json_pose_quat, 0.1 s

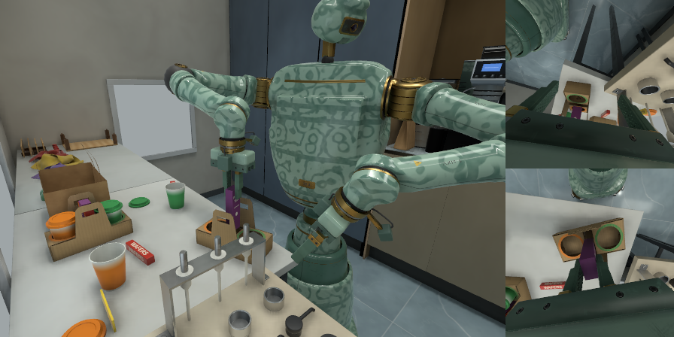R 412 -102 171, 0 -1 -100, -11 99 -1, 23. L 430 135 119, 0 -53 -85, 100 -1 1, 110. Base. Camera 904 313 456, -77 -55 -32, -58 81 1
{"right": {"position": [0.412, -0.102, 0.171], "rotation": [0.001, -0.054, 0.999, -0.003], "gripper": 0.023}, "left": {"position": [0.430, 0.135, 0.119], "rotation": [0.194, 0.686, 0.675, -0.193], "gripper": 0.110}, "base": [0.000, 0.000, 0.000]}

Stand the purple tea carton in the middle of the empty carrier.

{"right": {"position": [0.412, -0.101, 0.169], "gripper": 0.021}}
